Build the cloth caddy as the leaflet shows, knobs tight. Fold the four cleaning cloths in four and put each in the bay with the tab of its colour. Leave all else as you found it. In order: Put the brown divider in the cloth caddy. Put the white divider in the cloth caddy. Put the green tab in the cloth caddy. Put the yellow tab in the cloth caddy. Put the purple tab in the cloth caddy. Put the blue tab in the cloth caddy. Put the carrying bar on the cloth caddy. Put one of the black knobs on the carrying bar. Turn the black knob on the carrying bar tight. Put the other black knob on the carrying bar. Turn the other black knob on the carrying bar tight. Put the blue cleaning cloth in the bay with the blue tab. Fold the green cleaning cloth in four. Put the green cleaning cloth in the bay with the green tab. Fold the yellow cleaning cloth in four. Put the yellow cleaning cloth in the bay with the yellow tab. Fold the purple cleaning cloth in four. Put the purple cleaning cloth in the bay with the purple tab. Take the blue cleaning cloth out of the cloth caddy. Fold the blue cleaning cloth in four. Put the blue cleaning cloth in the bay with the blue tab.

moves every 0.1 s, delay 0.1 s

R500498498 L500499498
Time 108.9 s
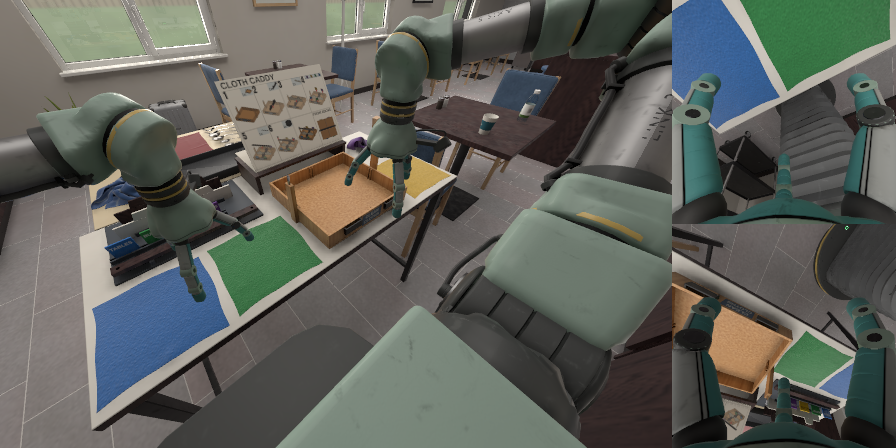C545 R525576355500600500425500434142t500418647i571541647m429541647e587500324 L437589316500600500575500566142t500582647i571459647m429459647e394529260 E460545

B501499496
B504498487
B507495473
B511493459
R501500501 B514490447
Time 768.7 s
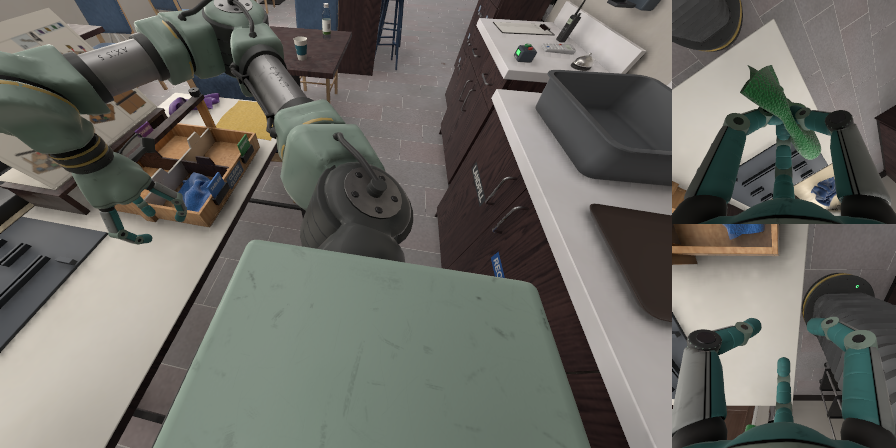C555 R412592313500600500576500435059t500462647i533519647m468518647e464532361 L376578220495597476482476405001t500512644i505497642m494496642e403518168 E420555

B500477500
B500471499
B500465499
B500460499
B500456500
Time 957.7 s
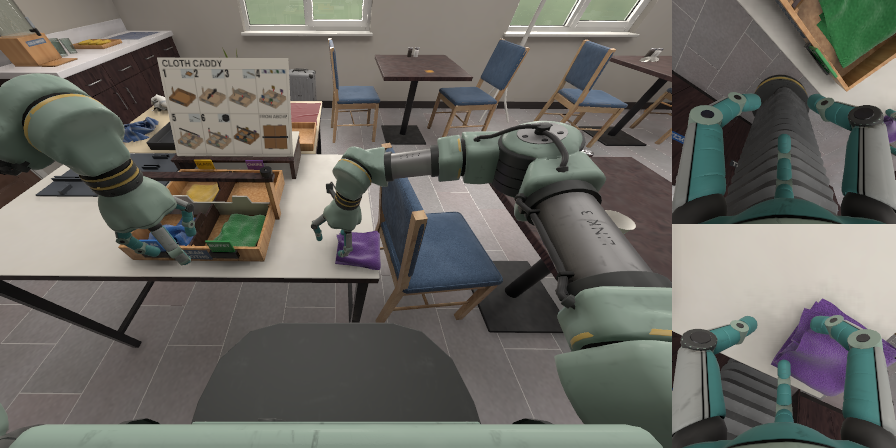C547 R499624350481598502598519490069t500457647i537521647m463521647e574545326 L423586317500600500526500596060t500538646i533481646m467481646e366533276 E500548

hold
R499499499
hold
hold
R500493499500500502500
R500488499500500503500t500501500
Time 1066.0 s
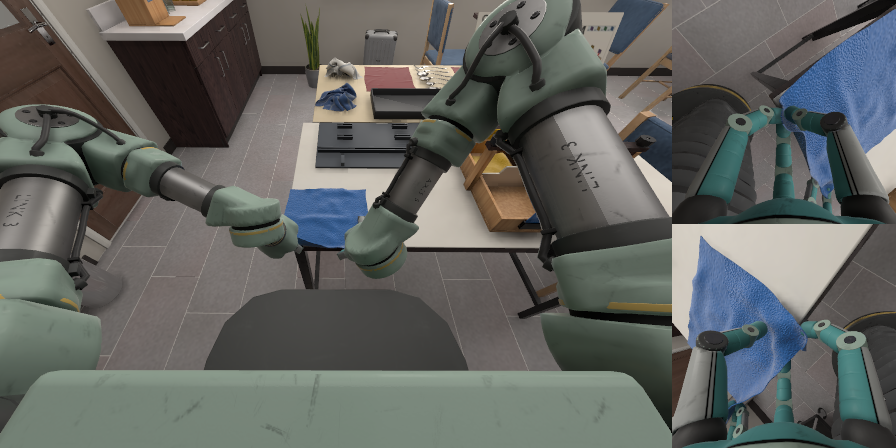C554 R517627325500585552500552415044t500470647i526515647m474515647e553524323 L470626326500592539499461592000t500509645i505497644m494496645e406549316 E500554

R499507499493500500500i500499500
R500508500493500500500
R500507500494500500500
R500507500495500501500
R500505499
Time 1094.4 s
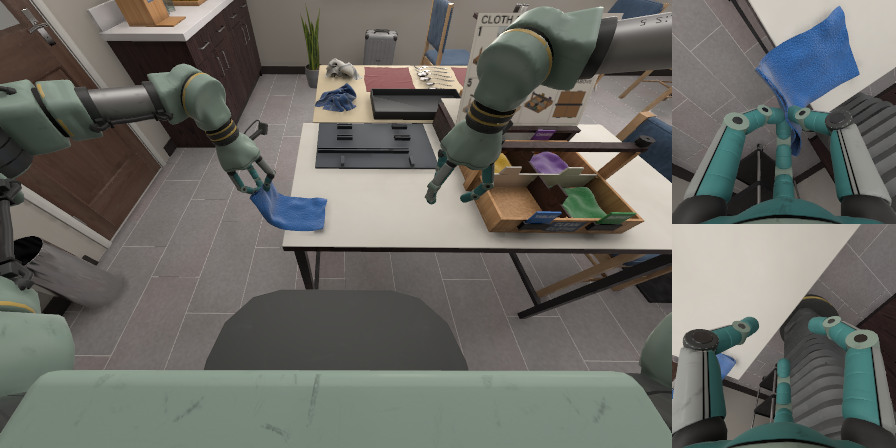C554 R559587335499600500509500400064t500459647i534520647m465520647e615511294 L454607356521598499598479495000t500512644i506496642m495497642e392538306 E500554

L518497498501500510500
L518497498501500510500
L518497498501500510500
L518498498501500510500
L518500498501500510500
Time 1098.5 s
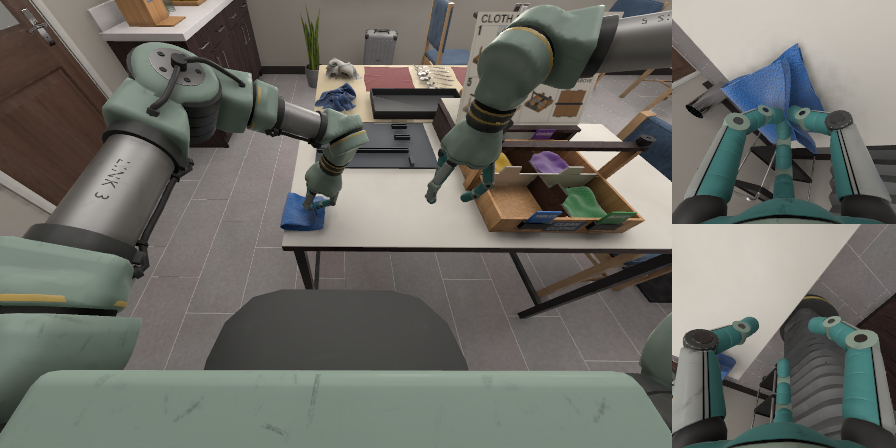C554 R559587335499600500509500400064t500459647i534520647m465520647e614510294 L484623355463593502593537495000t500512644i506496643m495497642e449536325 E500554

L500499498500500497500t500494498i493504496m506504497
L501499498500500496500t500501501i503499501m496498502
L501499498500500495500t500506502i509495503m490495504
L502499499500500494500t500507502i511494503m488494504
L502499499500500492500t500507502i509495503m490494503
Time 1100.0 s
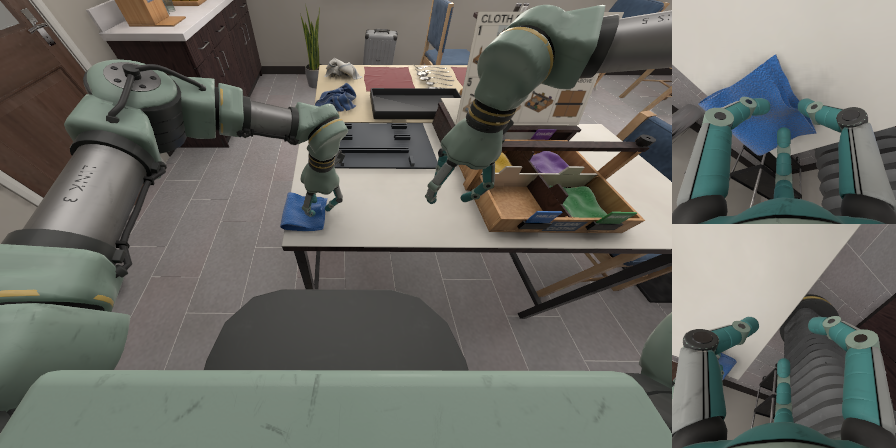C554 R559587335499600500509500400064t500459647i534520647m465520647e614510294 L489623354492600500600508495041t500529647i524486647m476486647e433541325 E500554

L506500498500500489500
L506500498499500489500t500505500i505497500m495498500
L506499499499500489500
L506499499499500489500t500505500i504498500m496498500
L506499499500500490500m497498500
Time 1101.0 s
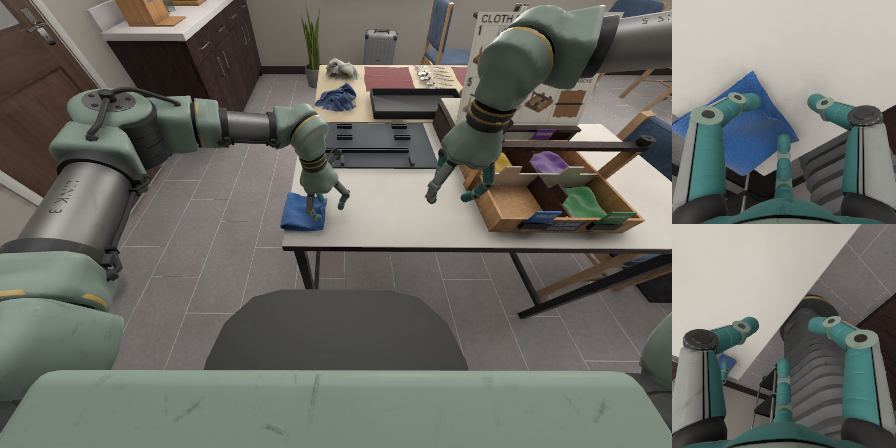C554 R559587335499600500509500400064t500459647i534520647m465520647e615510294 L495623354516599499599484495062t500539647i534481647m466480647e424547323 E500554

L502498499500500496500m499500500
hold
hold
hold
L500494499500500498500t500501500
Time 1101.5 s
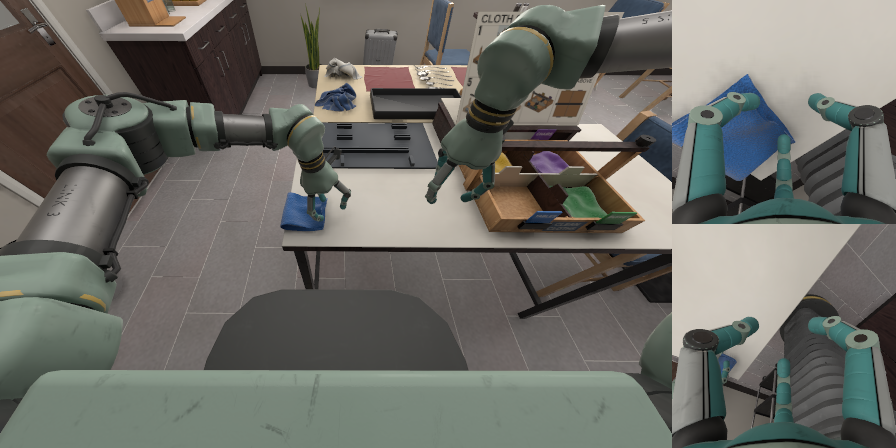C554 R559587335499600500509500400064t500459647i534520647m465520647e615510294 L496623354521598499598479495063t500540647i534480647m466480647e423549323 E500554

L499488499500500497500i501499500m499499500
L497482499499500495500t500501500
L493478499499500493500t500501500i502499500m499499500
L484478499499500491500
L475481499500500490500t500501500m499500500
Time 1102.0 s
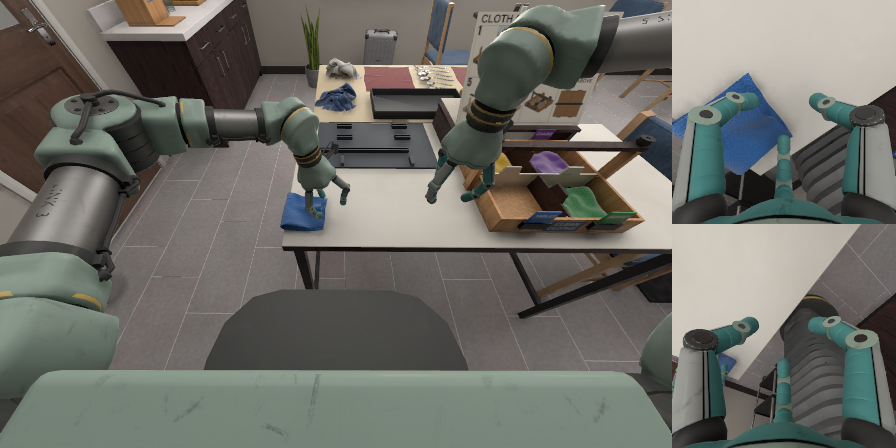C554 R559587335499600500509500400064t500459647i534520647m465520647e614510294 L495619354526597499596474495066t500541647i535480647m465479647e420548322 E500554

L466484499500500489500
L460488500499500489500t500501500i501499500m499499500
L457490500499500488500t500501500
L457491500499500489500
L459492500499500489500
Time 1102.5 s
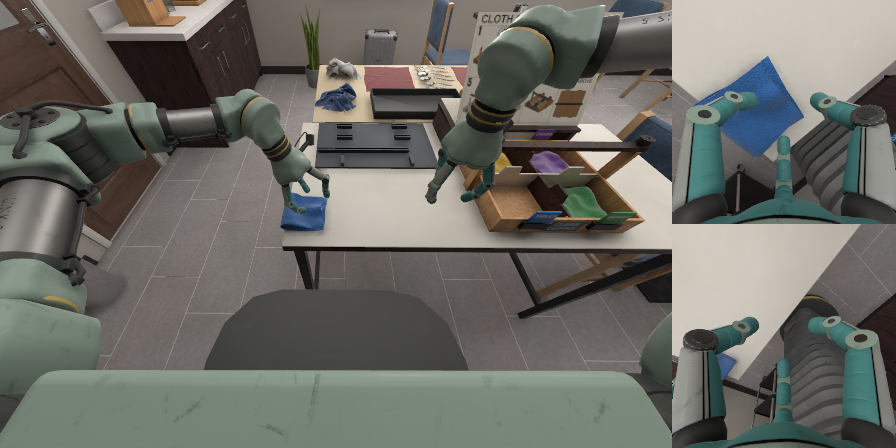C554 R559587335499600500509500400064t500459647i534520647m465520647e615510294 L481613354540591498591459495068t500542647i537479647m464479647e401550314 E500554

L463492499500500490500t500501500m499500500
L469494499500500492500
L475495499500500494500
L484496499
hold
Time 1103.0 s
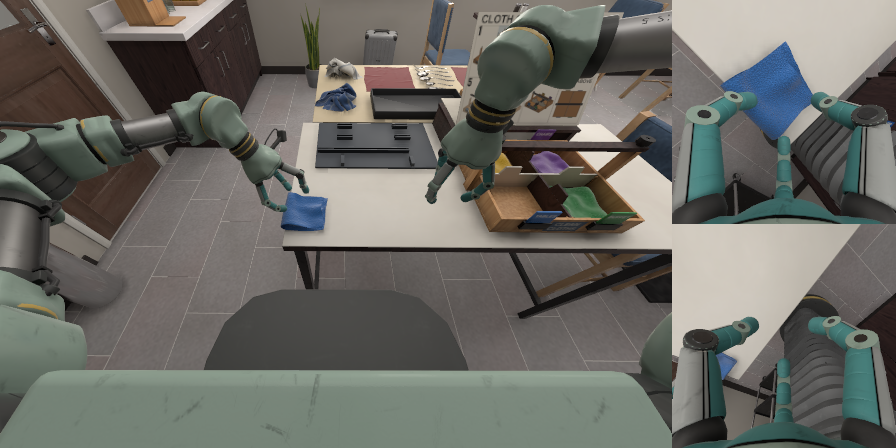C554 R559587335499600500509500400064t500459647i534520647m465520647e615510294 L471611355549587498587451495069t500543647i537479647m463479647e392552307 E500554

hold
hold
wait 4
L501499499
hold
hold
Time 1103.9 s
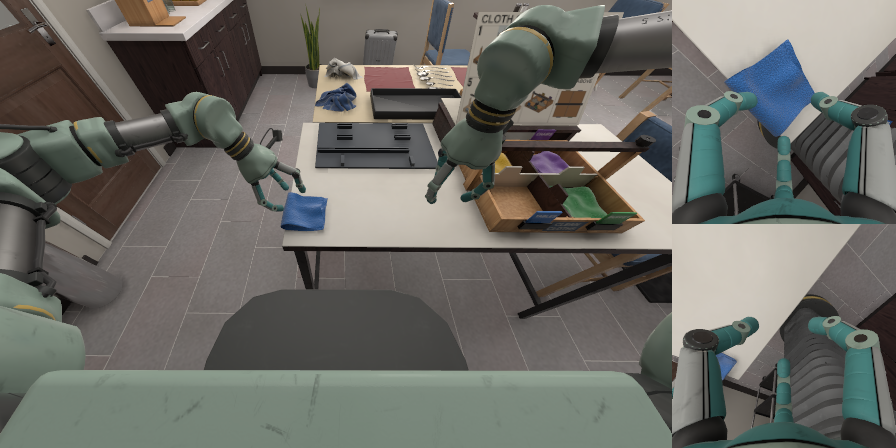C554 R559587335499600500509500400064t500459647i534520647m465520647e615510294 L469611355550587498586450495069t500543647i537479647m463479647e390553306 E500554

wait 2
L498501499500500499500t500501500i501499500m499499500
L496503499500500498500t500502500i502499500m498499500
L493507499500499496500
L491509499500499494500t500503500i503498500m497498500
L490512498500499492500
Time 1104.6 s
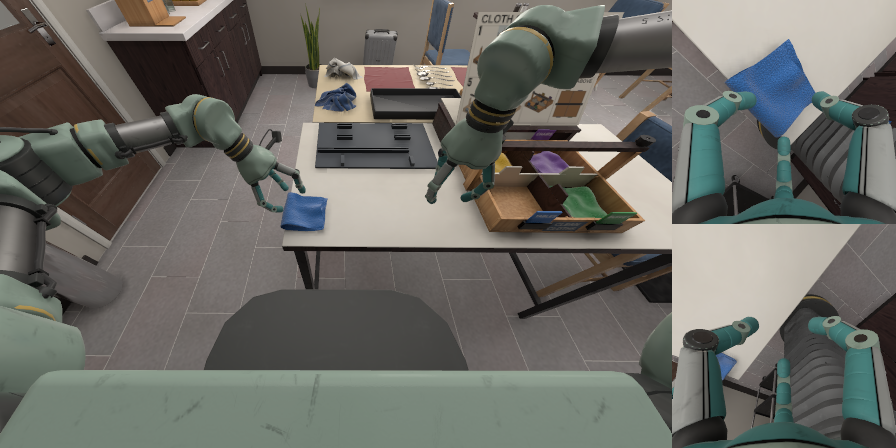C554 R559587335499600500509500400064t500459647i534520647m465520647e615510294 L468612355552585498585448496072t500544647i538478647m462478647e389555305 E500554

L488514498500499491500t500503500i503498500m497498500
L488516498499499491500
L487516499499499491500t500503500i503499500m497499500
L489517499499499491500m498499500
L490517499500499492500
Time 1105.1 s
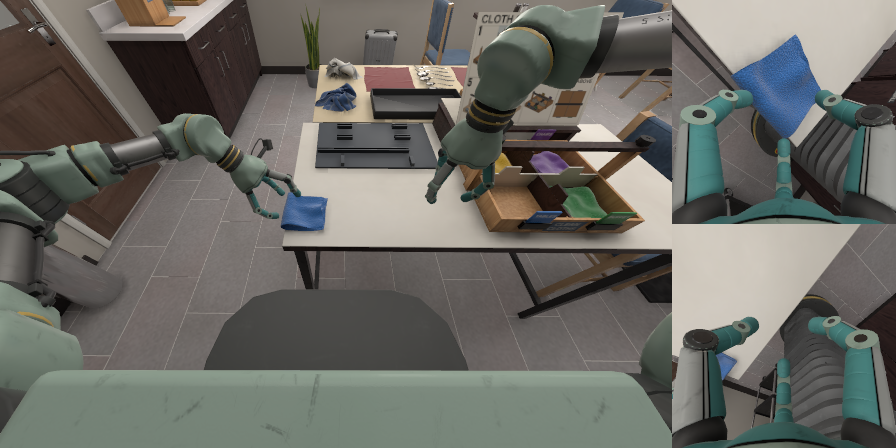C554 R559587335499600500509500400064t500459647i534520647m465520647e615510294 L464618354561579498579439497081t500548647i542476647m458476647e385562300 E500554

L493517499
L496517498
L499516499
L501516499
L501517499
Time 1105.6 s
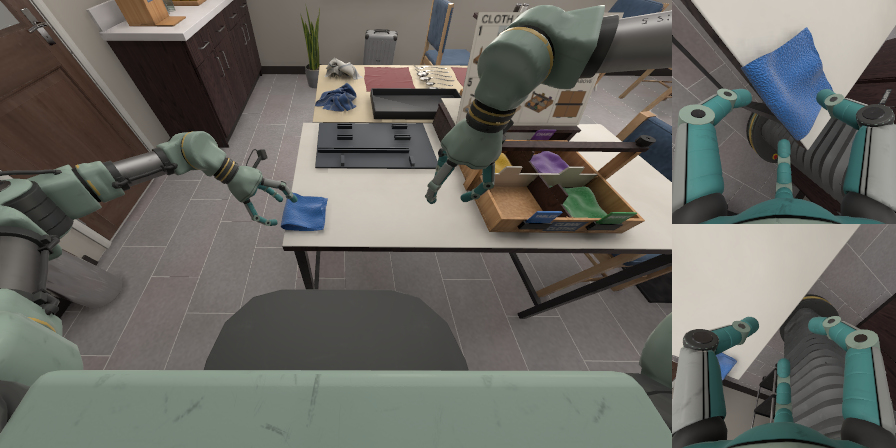C554 R560587335499600500509500400064t500459647i534520647m465520647e615510294 L462625354566575498575434498082t500549647i543476647m457476647e384567298 E500554

L501517498
L501517498
L501516498
L501515499
L501512499
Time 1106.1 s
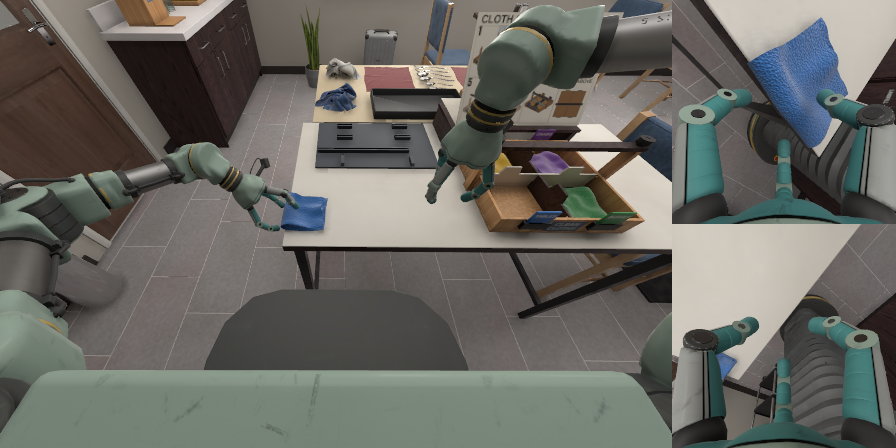C554 R559587335499600500509500400064t500459647i534520647m465520647e615510294 L463631354566575498575434498082t500549647i543476647m457476647e385570298 E500554

L501510499
L501508499
L501505499
L501504499
L501503499
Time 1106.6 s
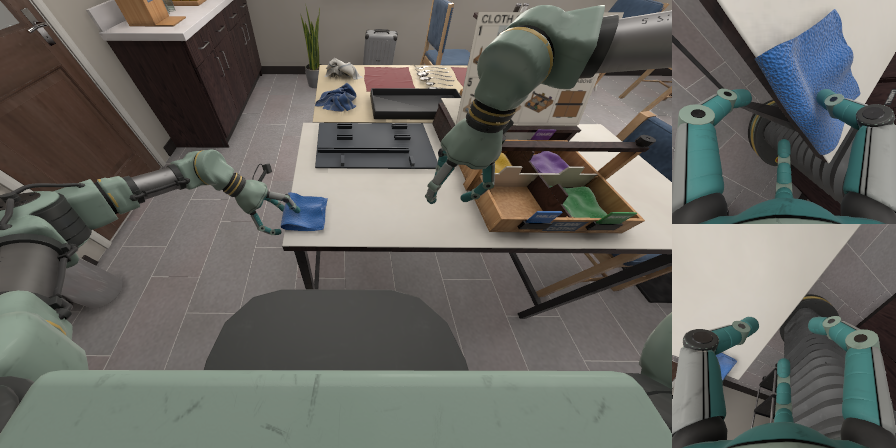C554 R559587335499600500509500400064t500459647i534520647m465520647e615510294 L463635354566575498575434498082t500549647i543476647m457476647e386572299 E500554

hold
L500501499
hold
hold
hold
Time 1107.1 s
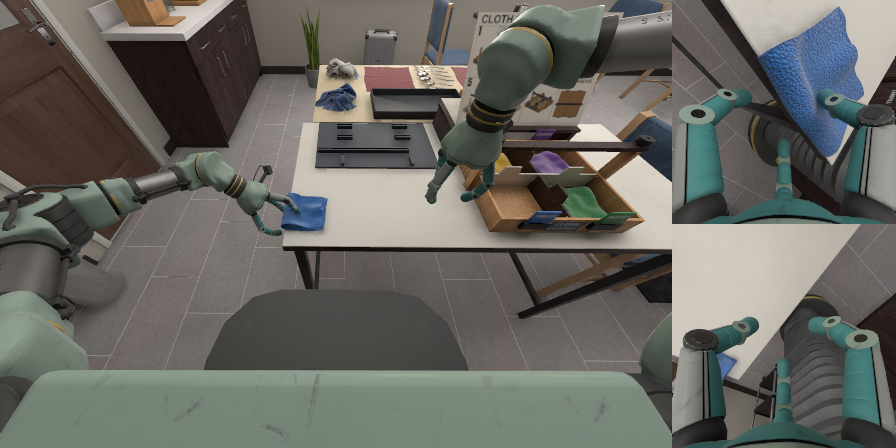C554 R559587335499600500509500400064t500459647i534520647m465520647e615510294 L463636354566575498575434498083t500550647i543476647m457476647e386573299 E500554

hold
L500498499t500497500i497502500m503502500
Lt500492499i490506499m510506499
L500497499t500498500i498501500m502501500
L500497499t500491499i490505499m510505499
L500496499t500497500i500500501m500500501
L500496499t500496500i495503500m505503500
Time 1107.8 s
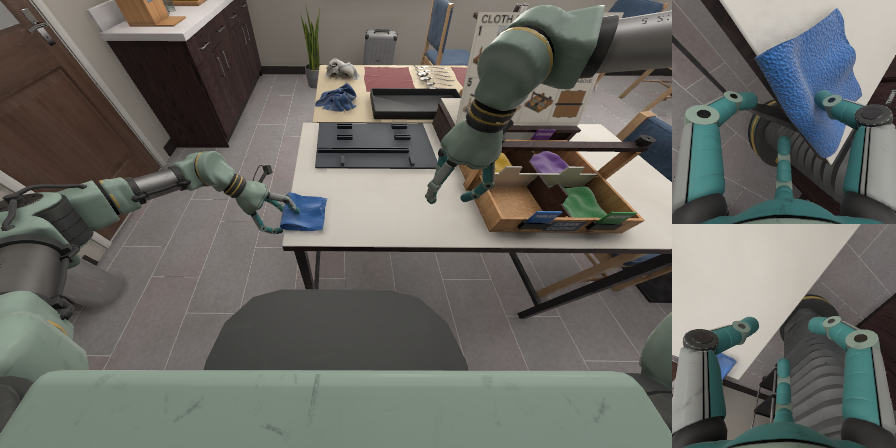C554 R559587335499600500509500400064t500459647i534520647m465520647e615510294 L463636355566575498575434498068t500545646i535480646m465480646e386573299 E500554

Lt500488499i487508497m513508497
L500496499t500495500i498501500m502501500
Lt500495501
L499497499t500497500i498501501m502501501
L499496499t500497500i501499501m499499501
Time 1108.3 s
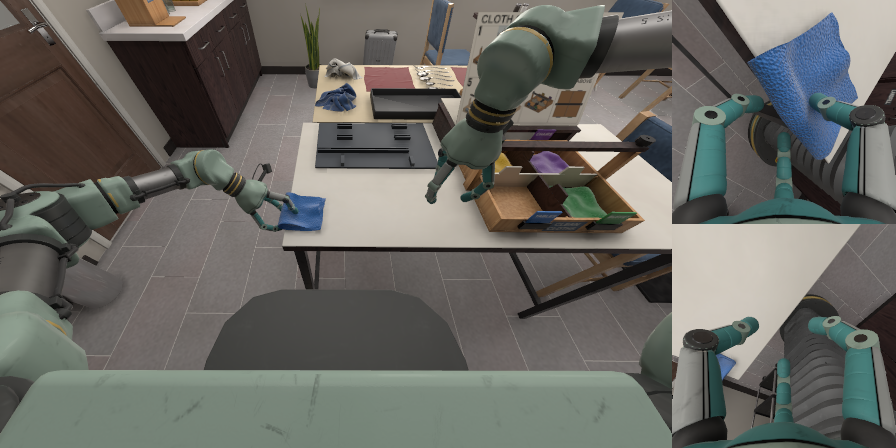C554 R559587335499600500509500400064t500459647i534520647m465520647e615510294 L463635355566575498575434498058t500540647i530483646m470482646e386572299 E500554

Lt500495499i495503499m505503499
L500496499t500487497i487507496m513507496
L500496499t500495500i498501500m502501500
L500496499t500496500
Lt500497500i499501500m501501500
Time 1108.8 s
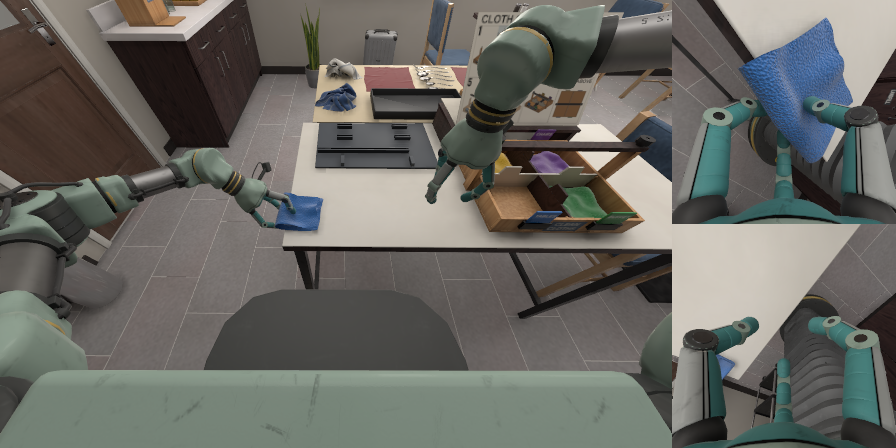C554 R560587335499600500509500400064t500459647i534520647m465520647e615510294 L463634355566575498575434498042t500533646i523487645m477487645e386572298 E500554

L500496499t500490497i487508495m513508495
Lt500496501i498501501m502501501
L500496498t500497501
L500497498t500498501i504498503m496498503
L500496498t500497500
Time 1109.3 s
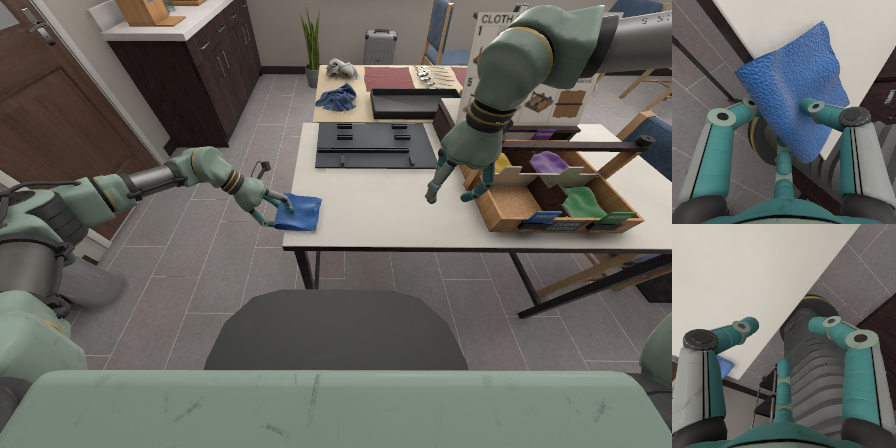C554 R559587335499600500509500400064t500459647i534520647m465520647e615510294 L462633354566575498575434498036t500528647i522488647m478487647e385571298 E500554

Lt500494498i492504497m508505497
L499496499t500497500i497501500m503501500
Lt500496499i496502499m504502499
L499496499t500489496i488507494m512507494
L500496499t500480491i478513486m522513486
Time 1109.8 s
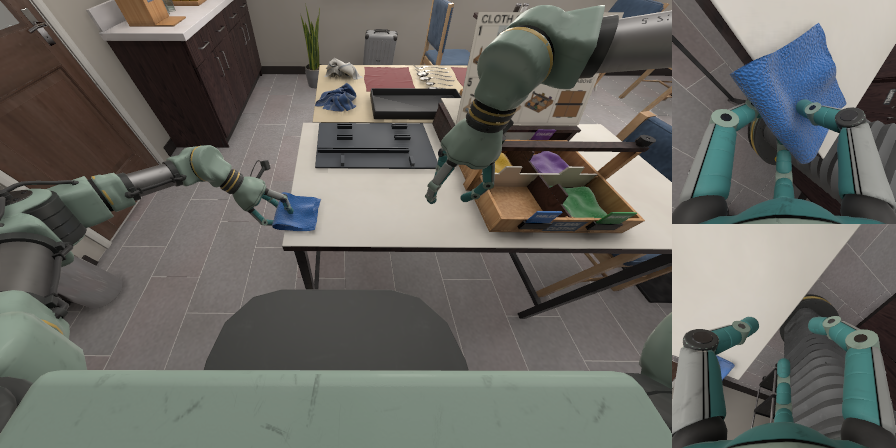C554 R559587335499600500509500400064t500459647i534520647m465520647e615510294 L462632354566575498575434498021t500522645i515491645m485491644e385571298 E500554

L500495499t500481491i478513486m522513486
L500496499t500485493i486509491m514508491
L500497499m512506493
L500495499i487507492
L500494499t500486493m513507492
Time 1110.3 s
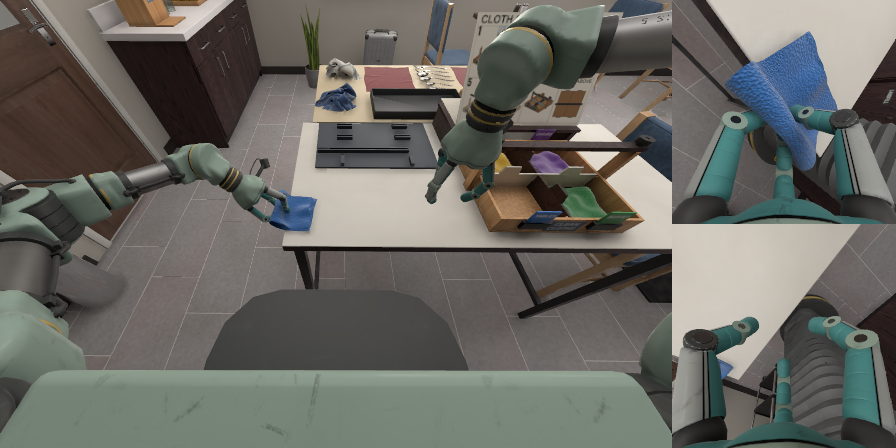C554 R559587336499600500509500400064t500459647i534520647m465520647e615510294 L462630355566575498575434498002t500515643i506497640m495497640e385570298 E500554

L501493499i486507491
L501492499t500486493
L501492499t500486493i486508491
L501492499m514507491
L501492499t500485492i485508490m514508491
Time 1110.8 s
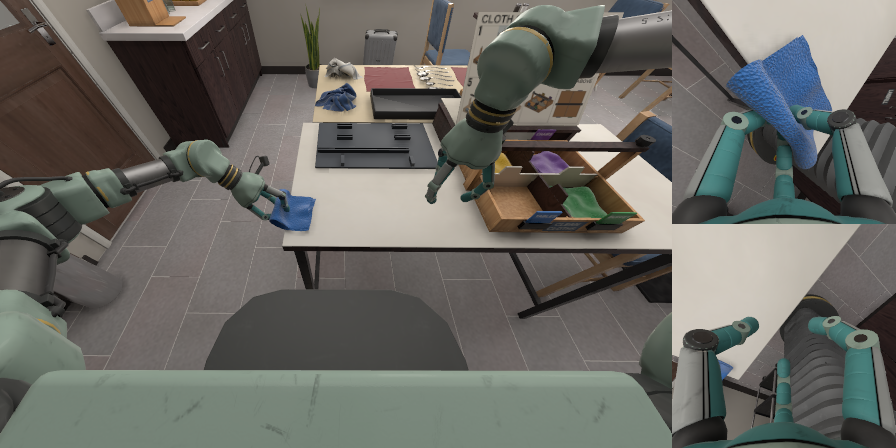C554 R559587335499600500509500400064t500459647i534520647m465520647e615510294 L462628354566575498575434498001t500514644i505497641m495498640e385569298 E500554

hold
Lm515508490
Lt500484492i484509489
hold
hold
Lt500484491m516509489
Li483510488
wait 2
L501496498t500483491
L501494498500500501500
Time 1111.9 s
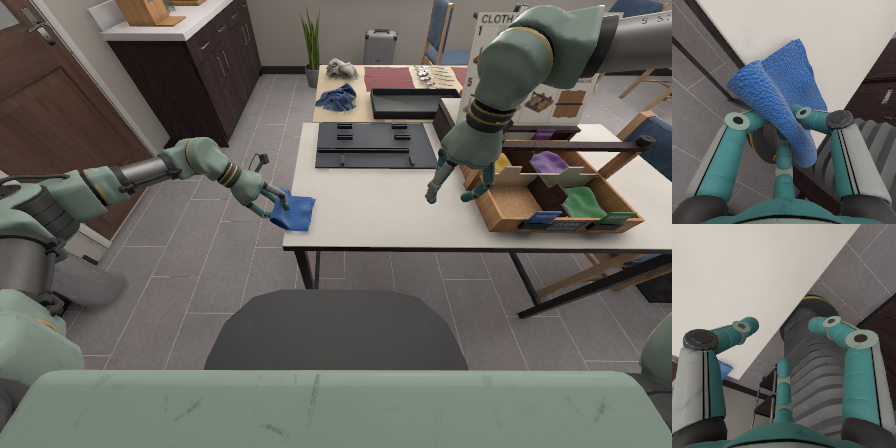C554 R560587335499600500509500400064t500459647i534520647m465520647e615510294 L463627355566575498575434498001t500513645i505497642m495497641e384568298 E500554

L502491499500500502500
L502489499500500503500t500483490m517510488
L502486499500500504500
L503484499500500504500
L503483498501500504500i482510487
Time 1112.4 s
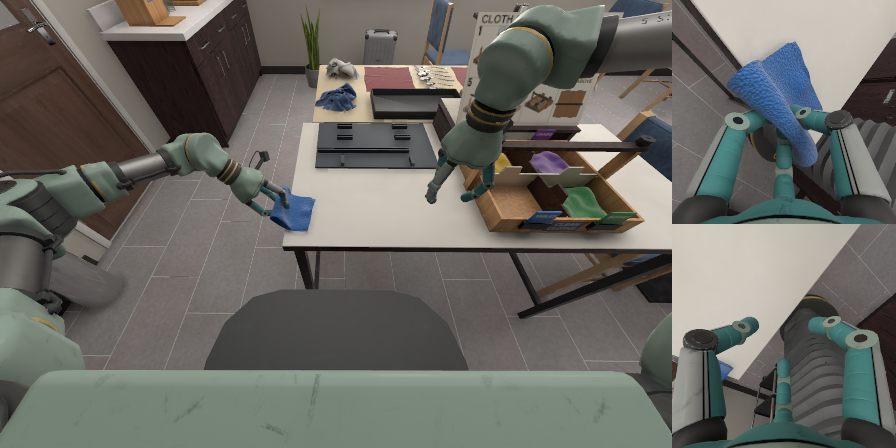C554 R560587335499600500509500400064t500459647i534520647m465520647e615510294 L463624354564577498577436498001t500513645i505497642m495497642e385566299 E500554

L503482499501500505500
L503482498500499506500
L504480498500498506500
L505479498500497507500
L506477498500495508500
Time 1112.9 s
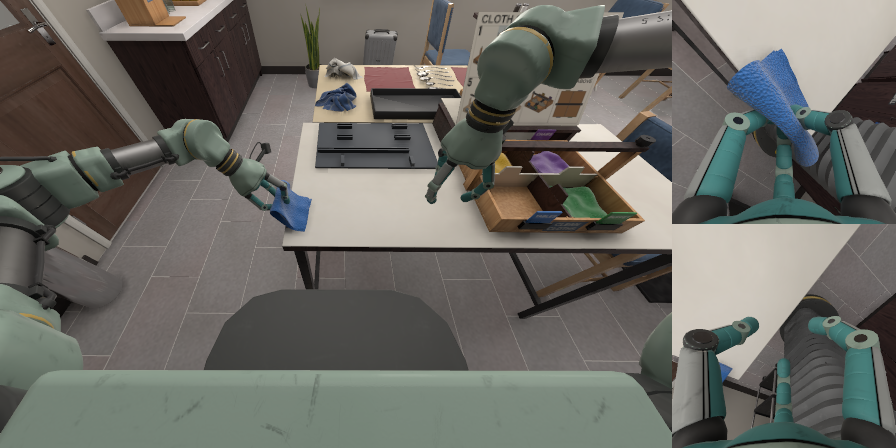C554 R560587335499600500509500400064t500459647i534520647m465520647e615510294 L464618354558581499581442499001t500513645i505497642m495497642e385560301 E500554

L506476498500494509500
L506476498500494509500
L506477498499494509500
L506477498499494509500
L506477498499494509500
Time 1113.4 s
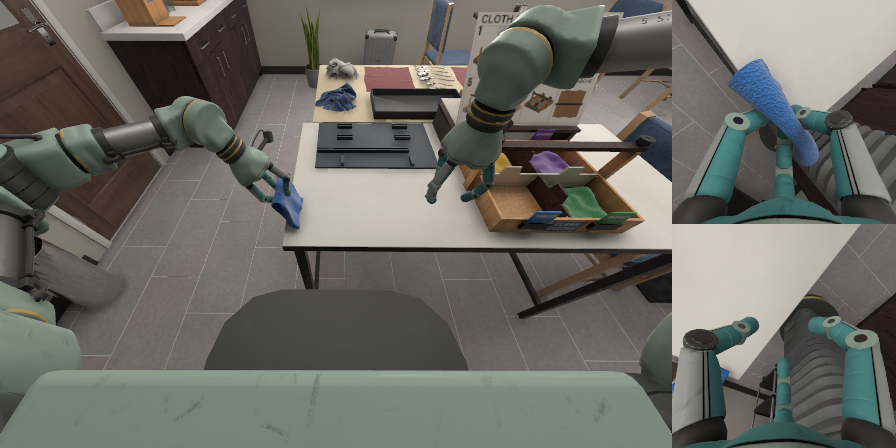C554 R559587335499600500509500400064t500459647i534520647m465520647e615510294 L466610354550587502587450504001t500513645i505497642m495497642e387553303 E500554

L506477498500494509500e513475510
L506478498500493508500
L506479498500490507500
L505482498499486506500
L505485497498483504500
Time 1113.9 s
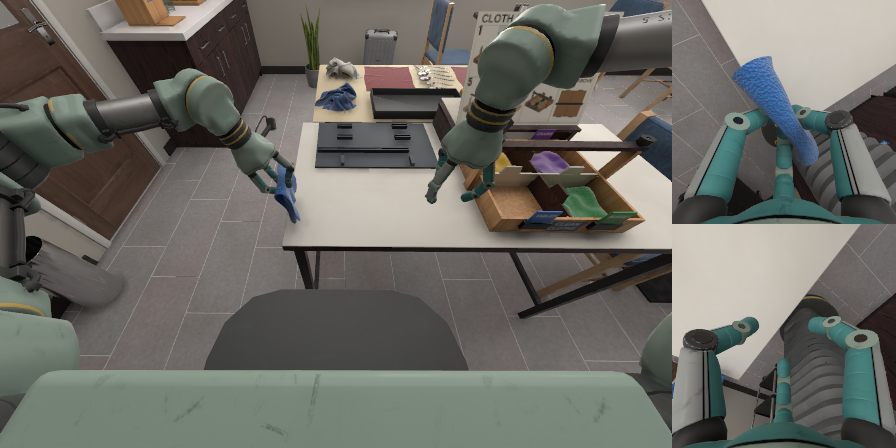C554 R560587335499600500509500400064t500459647i534520647m465520647e615510294 L468602354540592505591460513001t500513645i505497642m495497642e390544305 E500554

L504488497498480503500
L504490497498478502500
L504490497498478502500
L504490498498478502500
L504490498498478502500
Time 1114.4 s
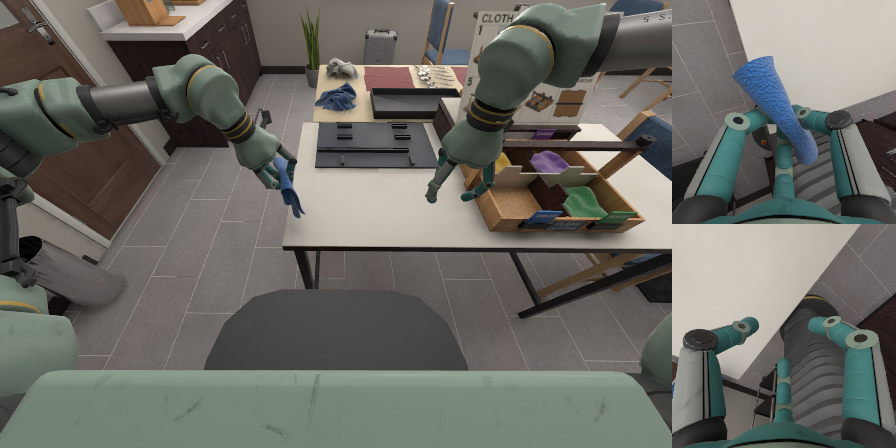C554 R557586335499600500509500400064t500459647i534520647m465520647e612509293 L467597353533594513586465538001t500513645i505497642m495497642e389539306 E500554

L504490498498477502500
L505490497498477502500
L504490497498477502500
L505490497498478502500
L504491497498478502500
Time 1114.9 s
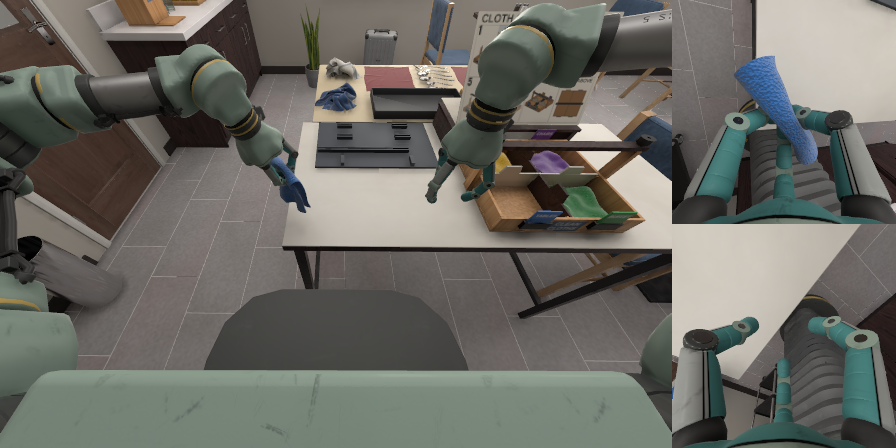C554 R557586335499600500509500400064t500459647i534520647m465520647e612509293 L468594353526595518572468562001t500513645i505497642m495497642e392535308 E500554

L504491498498478502500
L504491498498478502500
L504490498498477502500
L504490497498477502500
L504490497498477502500
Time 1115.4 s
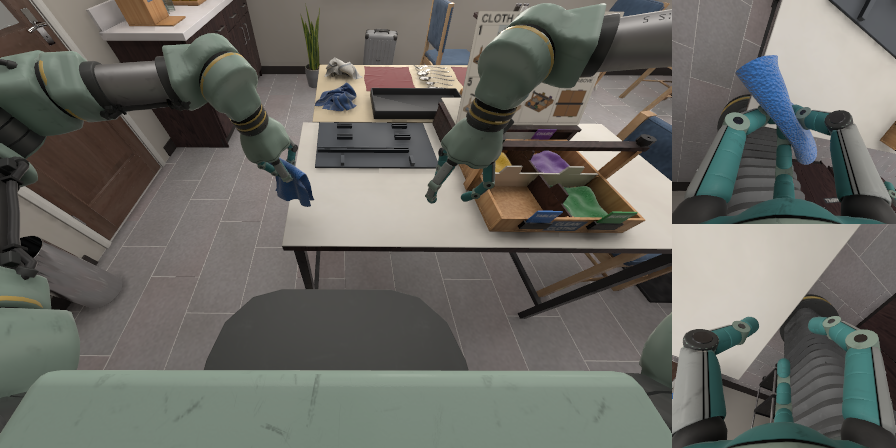C554 R557586335499600500509500400064t500459647i534520647m465520647e612509293 L470591353517596522551472581001t500513645i505497642m495497642e396532310 E500554

L504490498498478502500
L505491498498478502500
L504491498498478502500
L504491498498478502500
L504490498498478502500
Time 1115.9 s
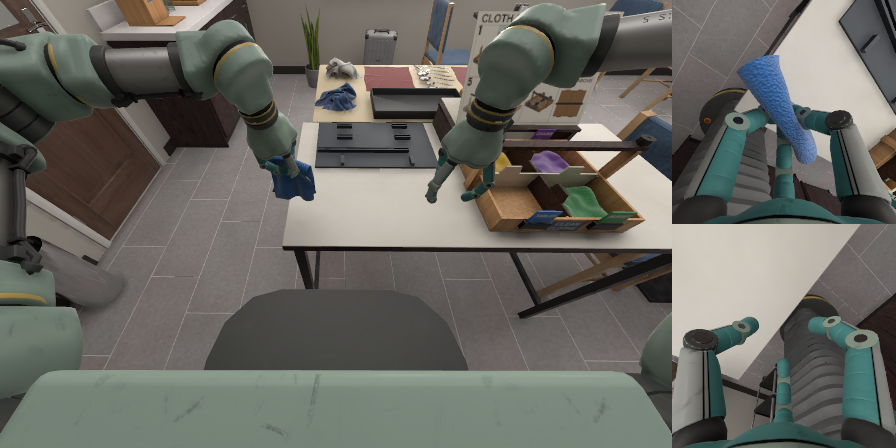C554 R557586335499600500509500400064t500459647i534520647m465520647e612509293 L471588352508597523526476593001t500513645i505497642m495497642e401528312 E500554

L504491498498477502500
L504492498498477502500
L503493498498477502500
L503494498499478501500
L502494498500478501500
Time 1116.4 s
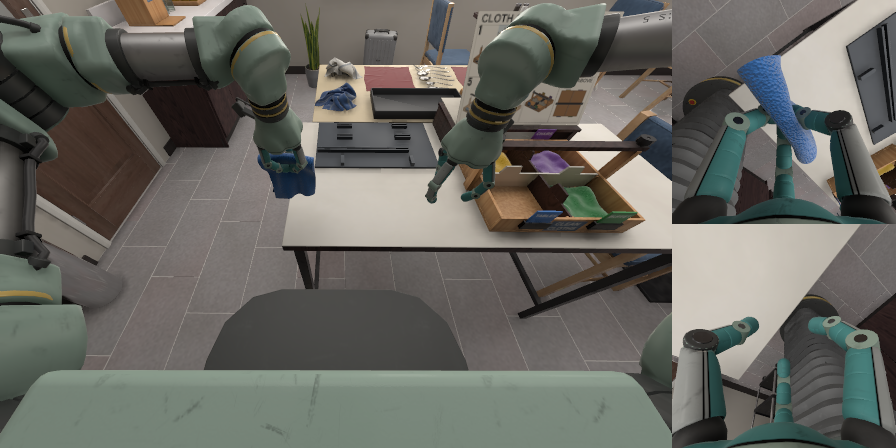C554 R557586335499600500509500400064t500459647i534520647m465520647e612509293 L472585352499598521498479598001t500513645i505497642m495497642e407525315 E500554

L502495498500478500500
L501496498501477500500
L501496498501477500500
L502496498501477500500
L502496499500478500500
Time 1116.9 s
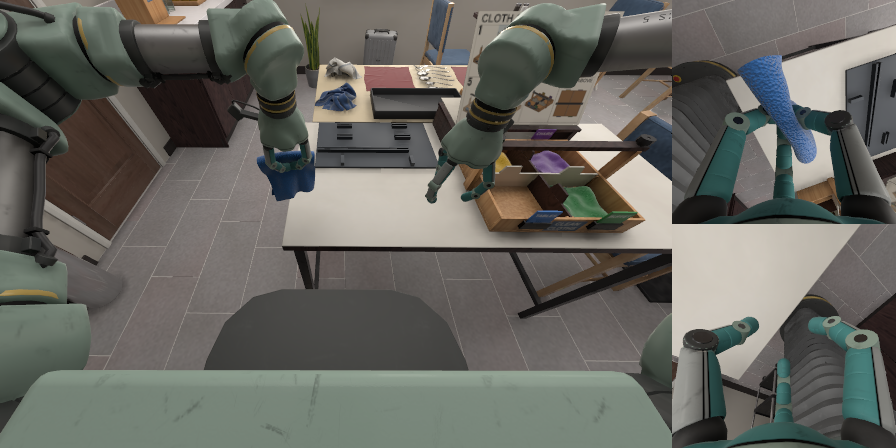C554 R557586335499600500509500400064t500459647i534520647m465520647e612509293 L473584352494598520473479594001t500513645i505497642m495497642e410524316 E500554

L502496499500478500500
L501497499500478500500
L501497498500477500500
L501496498500477500500
L501496498500477501500
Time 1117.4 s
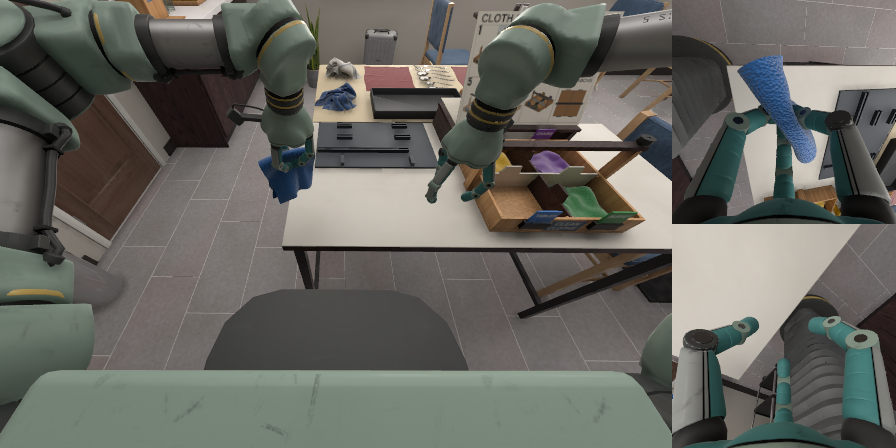C554 R557586335499600500509500400064t500459647i534520647m465520647e612509293 L473583352487598517444479580001t500513645i505497642m495497642e415523317 E500554

L502496498500478501500
L502496498501478501500
L501497498501477500500
L501496499501477500500
L501497499500477500500
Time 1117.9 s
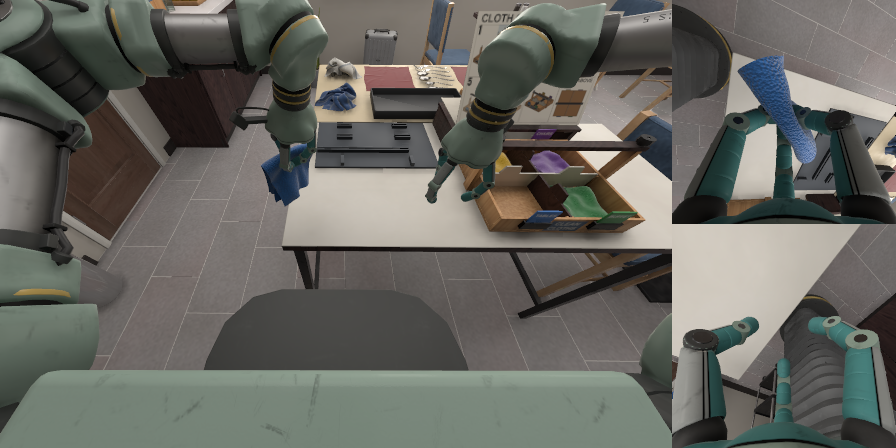C554 R557586335499600500509500400064t500459647i534520647m465520647e612509293 L474582351482597514425478563001t500513645i505497642m495497642e418523318 E500554

L501496499500478500500
L501496498500478500500
L501496498501478500500
L501496498501477500500
L501497499501477500500
